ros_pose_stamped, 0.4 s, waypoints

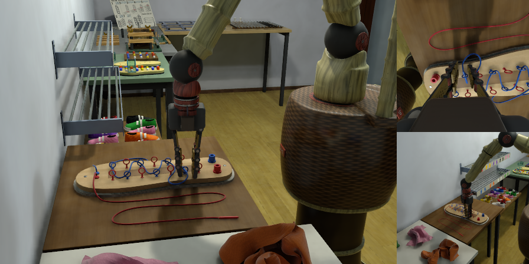R 536 271 51, -1 -1 -100, 100 2 -1, 25. Camera 576 1277 556, -6 -93 -37, -100 7 1
pose: {position: {x: 0.5359, y: 0.2705, z: 0.0507}, orientation: {x: -0.701, y: -0.713, z: 0.005, w: 0.001}}
gripper: {position: 0.0249}

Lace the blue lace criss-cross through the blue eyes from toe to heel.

pose: {position: {x: 0.5388, y: 0.2651, z: 0.0553}, orientation: {x: -0.672, y: -0.740, z: 0.005, w: 0.002}}
